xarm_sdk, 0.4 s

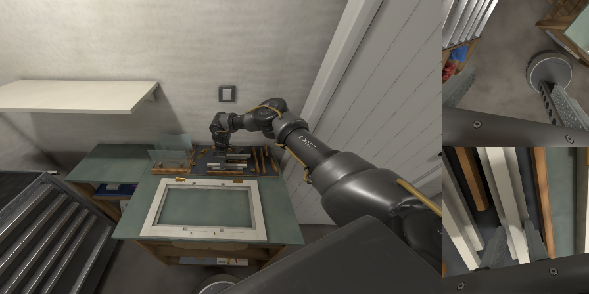R 634 -229 36, 0 0 -100, -92 38 0, 27. L 374 510 358, 0 0 -100, 0 -100 0, 110. Base. Head -21 43. Camera 128 -30 676, 68 -26 -68, -36 -93 0
right.set_servo_cartesian([633.6, -229.0, 36.0, 179.9, 0.0, -112.5])
right.set_gripper_position(209)
left.set_servo_cartesian([373.7, 509.7, 358.4, 179.9, 0.0, 0.0])
left.set_gripper_position(850)
base.move(0.0, 0.0, 0.0)
head.move(-20.9, 43.0)

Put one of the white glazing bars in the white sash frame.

right.set_servo_cartesian([633.7, -228.0, 38.0, 179.9, -0.1, -112.5])
right.set_gripper_position(0)
left.set_servo_cartesian([373.5, 510.3, 358.2, 179.9, 0.0, 0.0])
base.move(0.2, 0.0, 0.0)
